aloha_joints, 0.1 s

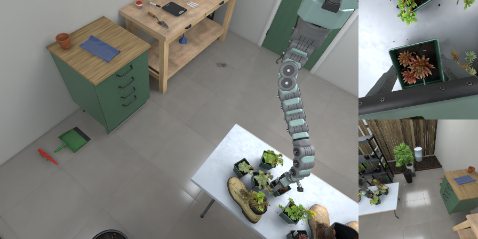R joints 2 12 -21 5 -35 -23 162, 525 298 828, 0 0 -100, 84 -55 0, 93. Torso joints 528. Base. Camera 1312 -135 2268, -52 -21 -83, -47 88 7
[0.043, 0.210, -0.362, 0.095, -0.611, -0.407, 2.822, 0.85, 0.528, 0.000, 0.000, 0.000]

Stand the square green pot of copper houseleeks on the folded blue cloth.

[-0.008, 0.171, -0.370, 0.174, -0.643, -0.465, 2.711, 0.83, 0.529, 0.000, 0.000, 0.000]
